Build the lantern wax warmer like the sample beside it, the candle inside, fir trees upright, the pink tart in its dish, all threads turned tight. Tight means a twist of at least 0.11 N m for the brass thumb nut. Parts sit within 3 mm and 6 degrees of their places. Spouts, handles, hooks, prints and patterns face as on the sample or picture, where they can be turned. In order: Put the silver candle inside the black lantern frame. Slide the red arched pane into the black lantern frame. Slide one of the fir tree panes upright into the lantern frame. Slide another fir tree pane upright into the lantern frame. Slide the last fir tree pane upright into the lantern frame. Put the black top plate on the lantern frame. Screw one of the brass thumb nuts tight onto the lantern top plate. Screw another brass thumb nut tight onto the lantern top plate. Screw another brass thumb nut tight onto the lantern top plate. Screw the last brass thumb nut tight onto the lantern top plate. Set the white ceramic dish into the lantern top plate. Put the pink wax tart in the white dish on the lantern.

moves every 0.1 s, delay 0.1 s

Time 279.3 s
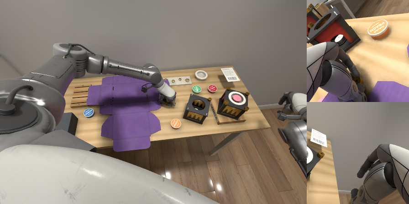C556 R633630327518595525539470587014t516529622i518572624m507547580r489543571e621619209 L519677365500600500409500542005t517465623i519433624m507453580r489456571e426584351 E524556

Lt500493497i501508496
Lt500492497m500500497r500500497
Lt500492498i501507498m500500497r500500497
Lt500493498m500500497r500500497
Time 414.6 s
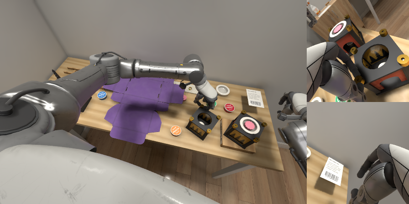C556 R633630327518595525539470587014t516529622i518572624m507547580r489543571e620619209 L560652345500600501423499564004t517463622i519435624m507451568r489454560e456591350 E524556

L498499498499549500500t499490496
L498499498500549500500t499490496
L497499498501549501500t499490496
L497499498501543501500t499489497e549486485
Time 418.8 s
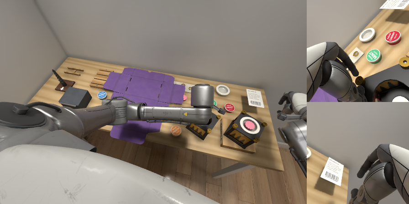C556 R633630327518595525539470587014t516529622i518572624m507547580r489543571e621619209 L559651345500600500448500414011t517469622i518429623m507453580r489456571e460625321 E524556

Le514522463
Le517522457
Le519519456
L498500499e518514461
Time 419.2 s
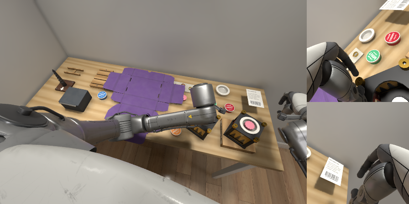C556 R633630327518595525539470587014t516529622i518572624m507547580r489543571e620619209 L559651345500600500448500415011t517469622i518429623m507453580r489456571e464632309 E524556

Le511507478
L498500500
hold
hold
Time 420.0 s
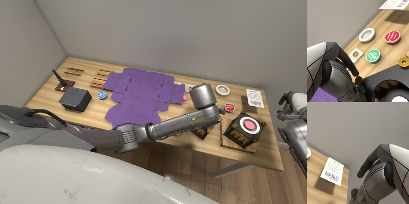C556 R633630328518595525539469587014t516529622i518572624m507547580r489543571e620619210 L559652345500600500448500415010t517468622i518430623m507453580r489456571e469636298 E524556

Lt501496500i501505500e495496511
L499499499500501500500t500496500e496497511
Lt500499500i500501499e495496512
L499499499500503500500t500495498i500505497m500500498r500500498
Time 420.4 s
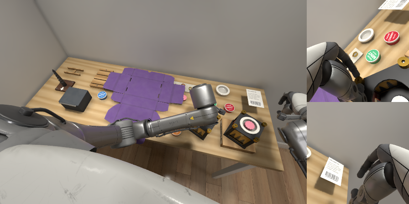C556 R633630328518595525539470587014t516529622i518572624m507547580r489543571e620619209 L559651345500600501447500415005t517465622i519433624m507453580r489456571e467635303 E524556

L499499500500507500500t501491497i502510495m500500496r500500497e490494515
L499499500500514499500t501490496i502511495r500500497e481488530
L499499500500522499500t501490497i502511496m500500496r500500497e476485535
L499499500499533500500t500489497m500500497r500500497
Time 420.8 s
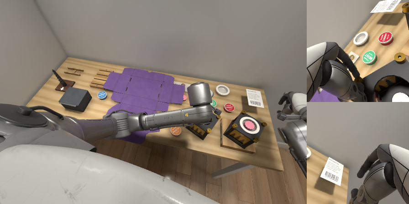C556 R633630328518595525539470587014t516529622i518572624m507547580r489543571e621619209 L559652345500600501430501428004t517464621i519435623m507453576r489456568e459630314 E524556

L499499500499543500500t501489497m500500497r500500497
L499499500499547500500t501489497m500500497r500500497
L499499500499547500500t501490497m500500497r500499497
L499499499499548499500t501490497m500500497r500499497
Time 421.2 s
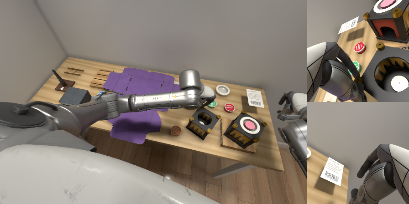C556 R633630327518595525539469587014t516529622i518572624m507547580r489543571e621619209 L559652345499600501402499479003t517463622i519435623m507453573r489456564e451622327 E524556

L499499499499548499500t501490497m500500497r500499497
L499499500499548500500t501490497m500500497r500499498
L499499500499548500500t501490496m500499498e527465523
L499499499499548500500t501490496m500499498r500498499
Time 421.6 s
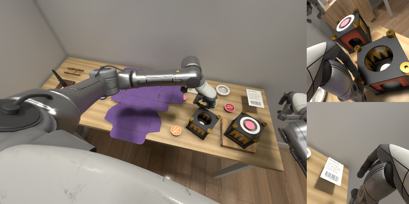C556 R633630327518595525539469587014t516529622i518572624m507547580r489543571e621619209 L560652345499600502413499549003t517463622i519434623m507453569r489455561e452603343 E524556

L500499499499548500500t500490497i502511495m500499499
L499499499499548501500t500490497
L499499499499548501500t500490497
L499499499499548501500t500490497
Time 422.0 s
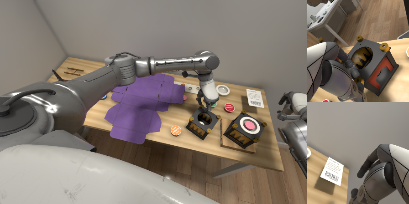C556 R633630327518595525539470587014t516529622i518572624m507547580r489543571e620619209 L560652345500600501467499595004t517463622i519434623m507452568r489453560e469592347 E524556

L499499498500546501500t500490497
L498499499500539501500t500490496e543478490
L498498499500529501500t500490496
L498498499501516501500t500490496e520488495
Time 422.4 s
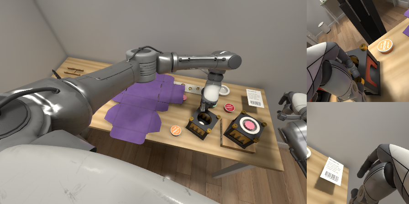C556 R633630327518595525539470587014t516529622i518572624m507547580r489543571e620619209 L559652344500600500529500596004t517463622i519435623m507452568r489453560e488584344 E524556

Lt500490497
L498499499500501500500t500490497
Lt500490497
Lt500490496
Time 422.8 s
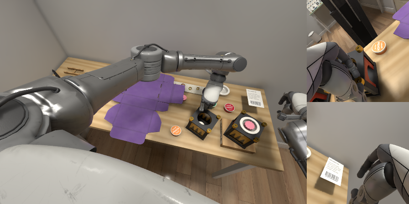C556 R633630327518595525539470587014t516529622i518572624m507547580r489543571e620619209 L559652344500600500538500593004t517464622i519435623m507452568r489453560e492581343 E524556

Lt500492498i501508497
Lt500497499i500503499
L498499500500498500500t500501500i500499500
L498498500500493500500
L499497499500485500500t500501500i500499500
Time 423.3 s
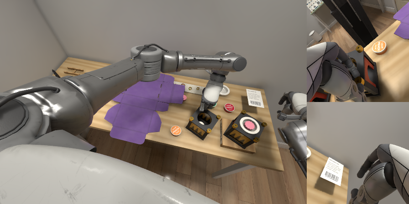C556 R633630327518595525539469587014t516529622i518572624m507547580r489543571e620619209 L559652344500600500535500594006t517465622i518433624m507452568r489453560e492581343 E524556

L499496499500471499500t500501500
L498496500500457499500t500503500i500497500
L497497501500451499500e450513513
L498498501500450499500t500503500m500501503r500501503
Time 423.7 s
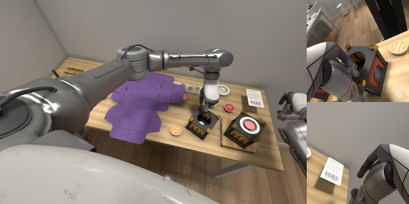C556 R633630327518595525539470587014t516529622i518572624m507547580r489543571e620619209 L559650344499600501477499597010t517467622i519431624m507452568r489453560e475586349 E524556

L499499500500450499500m500501506r500501505
L499499499500450498500m500500506r500501506
L498499499500450498500t500501500i499499500m500500507r500501506
L498499499500450498500m499500506r500501505
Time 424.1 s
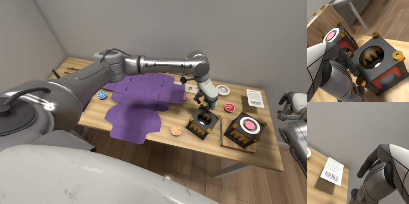C556 R633630327518595525539470587014t516529622i518572624m507547580r489543571e620619209 L560650345498600501422498562011t517469622i519430624m507452574r489454566e459590350 E524556

L498499498500451498500m499501505r500502504e474536480
L498499497500451498500m500500502r500502503
L499499498501450498500m500500502
L500500498502450499500
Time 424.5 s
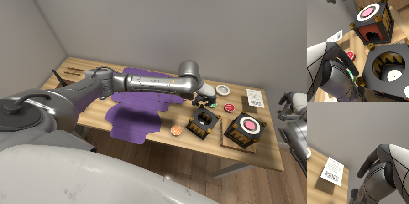C556 R633630327518595525539470587014t516529622i518572624m507547580r489543571e621618209 L559650345499600499400499492012t516469622i518429624m507453579r489457571e447604343 E524556

L500500498501450500500
L499501498501452500500
L499502499502459500500
L499502499502470500500
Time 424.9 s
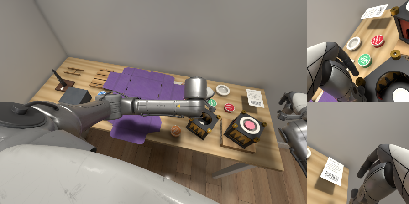C556 R633630327518595525539470587014t516529622i518572624m507547580r489543571e621619209 L559650345500600499431500428012t516469622i518429624m507453580r489457571e454621327 E524556

L498501499501483500500
hold
hold
L499500499501500501500
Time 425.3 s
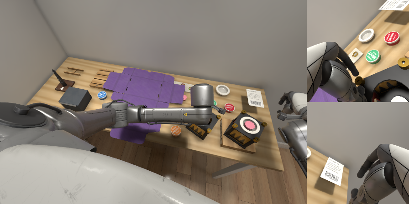C556 R633630328518595525539470587014t516529622i518572624m507547580r489543571e621619209 L559651345501600500448500415012t516469622i518429624m507453580r489457571e460626320 E524556

hold
Lt500499500i500502500
Lt501496500i501505500
hold
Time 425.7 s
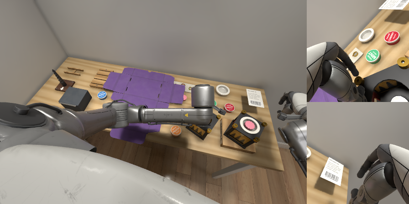C556 R633630327518595525539470587014t516529622i518572624m507547580r489543571e620619209 L559651344500600501448500415011t516469622i518429624m507453580r489457571e460626320 E524556

L499500500t501496500i501505500
L499500500500501500500t501496501i500501500
L499499499t500501500
L499499499500502500500t500496499i500505498m500500499r500500499
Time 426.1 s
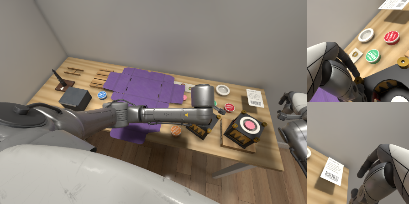C556 R633630327518595525539470587014t516529622i518572624m507547580r489543571e621619209 L559651344500600501447500415006t517465623i519433624m507453580r489457571e460626320 E524556

L499500499500503500500t500492497i501510496m500500497r500500497
L499499500500506500500t501489496i502513494m500500496
L499499500500513500500t501490497r500500497
L498499499500522500500t500492498i501508497m500500497r500500497
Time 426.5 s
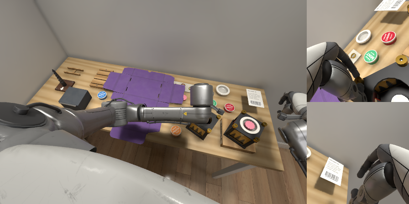C556 R633630327518595525539470587014t516529622i518572624m507547580r489543571e620619209 L559651345499600501440500420004t517464622i518435623m507453577r489457569e459625321 E524556

L498499500500534500500t500493499i501506498m500500497r500500497e475480526
L499499500499543500500t500493498i501508497m500500497r500500497
L499499500499547499500t501491497i502509496m500500497r500499497
L499499501499548499500t501490496i502510495m500500497r500499497
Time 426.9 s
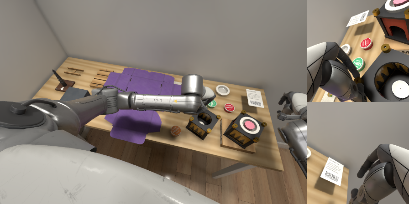C556 R633630328518595525539469587014t516529622i518572624m507547580r489543571e621619209 L560652344499600501408499462004t517464622i518435624m507453573r490457565e451618331 E524556

L499499501499548500500t501489496i502511495m500500497r500499497
L499499501499547500500t501489497m500500497r500499498
L499498501498547500500t501489497m500499497e519456527
L500498501498548500500t501489497r500499499
